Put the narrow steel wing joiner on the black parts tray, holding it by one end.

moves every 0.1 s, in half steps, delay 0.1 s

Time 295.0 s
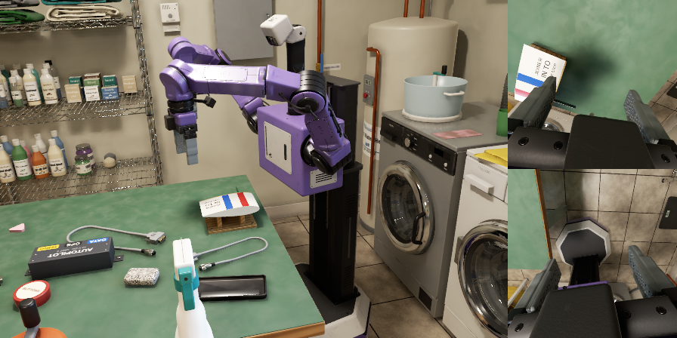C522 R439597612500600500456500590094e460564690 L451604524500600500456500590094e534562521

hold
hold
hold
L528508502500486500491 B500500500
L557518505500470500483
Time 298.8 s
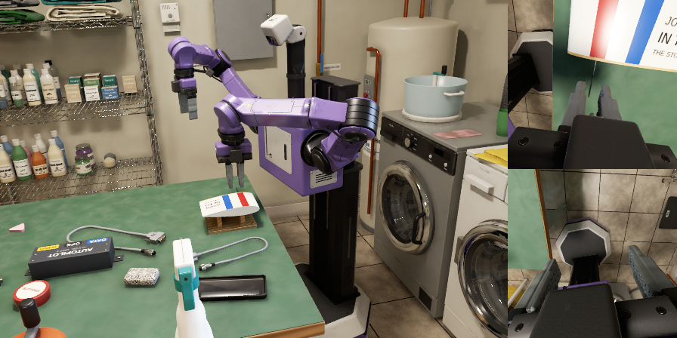C522 R439597612500600500456500590094e460564690 L483630529500600500403500478020e562576502

L500516500e498512490
L500508500e499510493
hold
L500500500500500500480
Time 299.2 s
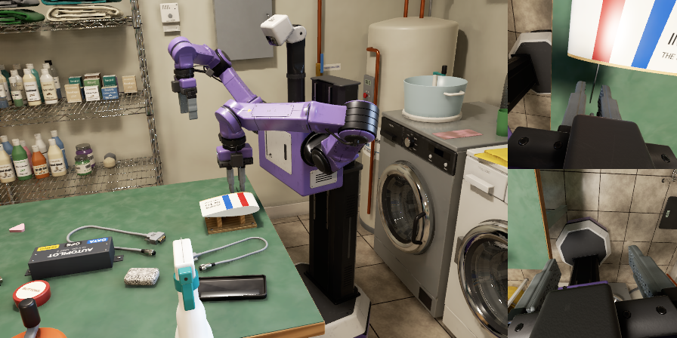C522 R439597612500600500456500590094e460564690 L483633529500600500403500477020e562577500

hold
hold
hold
L499500502
L497500516
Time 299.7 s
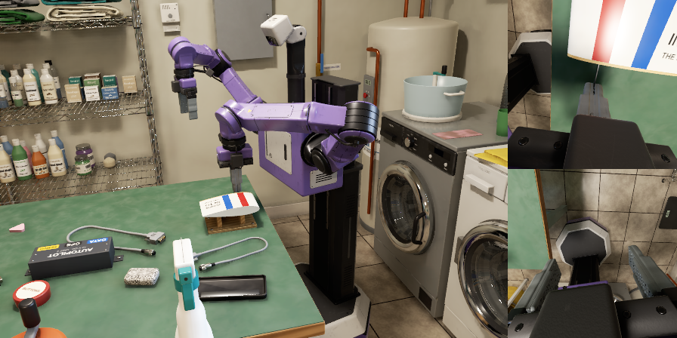C522 R439597612500600500456500590094e460564690 L483633529500600500403500477000e562577501

L494500532
L488500554
L484500568
L482500576e460466525
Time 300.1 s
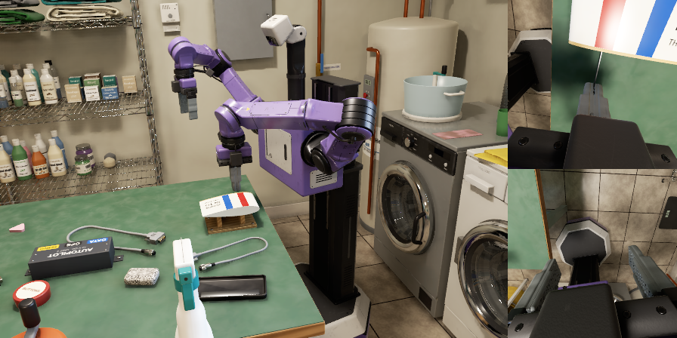C522 R439597612500600500456500590094e460564690 L482633535500600500403500477000e558573504

L482496577e459470527
L483476565
L484450548
L486424526
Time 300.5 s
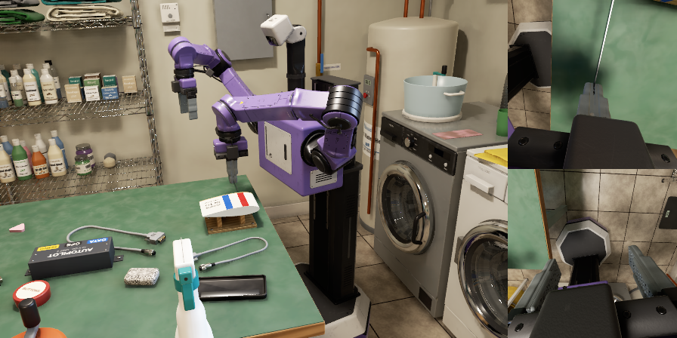C522 R439597612500600500456500590094e460564690 L479631548500600499403500477000e552567509

L487416509e500476524
L491436500
hold
L498492499
